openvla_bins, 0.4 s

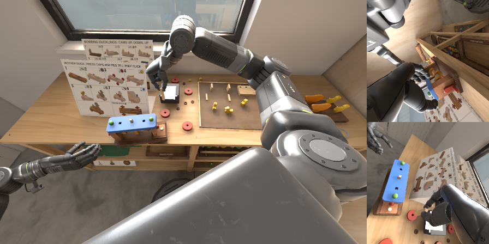R -96 -144 516, 5 56 82, -95 -23 21, 1, tips 16 34 125, 17 54 126, 7 45 62, -11 43 56, -22 42 51. L -391 105 513, 25 -59 76, -95 -31 7, 59, tips 15 -10 124, 22 -84 125, 4 -84 125, -12 -85 122, -27 -86 109. Base. Head -27 55. Camera 603, 1 -55 -83

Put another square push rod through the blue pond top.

61 156 108 127 105 90 0 128 128 128 128 128 128 128 128 128 128 128 128 128 128 128 128 128 128 128 128 128 158 128 128 128 128 128 128 128 128 128 128 128 128 128 128 128 128 128 128 128 128
